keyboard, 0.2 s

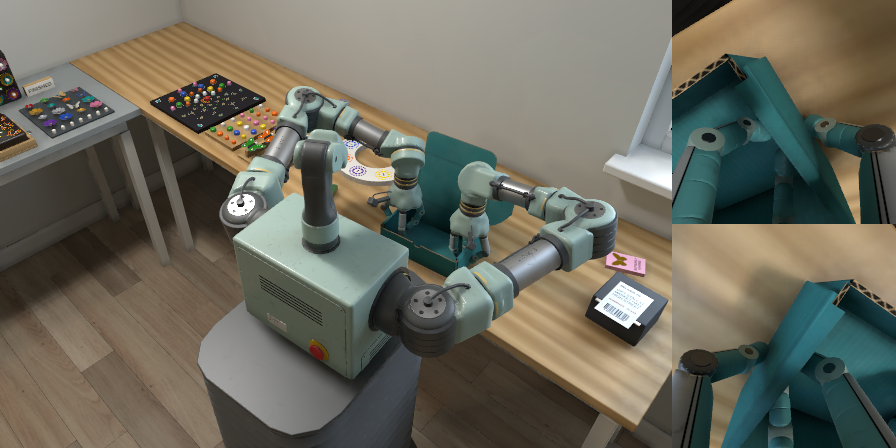R 296 1004 1010, 0 100 0, -79 0 62, 7, tips 0 -23 144, 5 -3 146, -5 -3 146. L 150 1006 1121, -1 100 0, -78 -1 62, 28, tips 0 29 145, 16 -10 143, -16 -10 143. Base. Camera 1032, -2 66 75, 100 3 0

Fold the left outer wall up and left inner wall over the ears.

R> z19 L> x28 thumb 0 -2 -2 index -1 1 -1 middle 1 1 -1
